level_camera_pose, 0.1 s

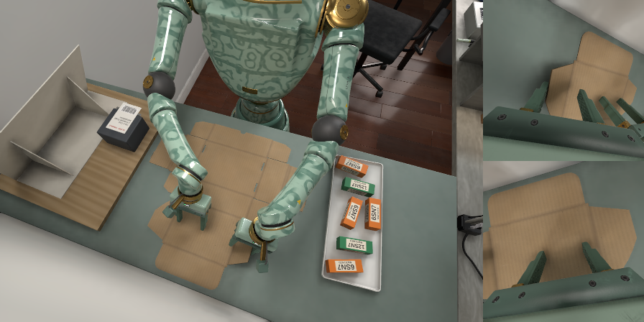R -188 802 175, -14 90 -41, -94 0 33, 70. L -26 778 98, -39 91 -15, -89 -33 32, 56. Base. Camera 820, -3 90 43, 100 4 0
R453701294486590459406500533070 L494695275461591485411467532056 B500500500

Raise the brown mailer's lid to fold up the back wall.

R453703294487590459405500532070 L492692275450586488416455530056
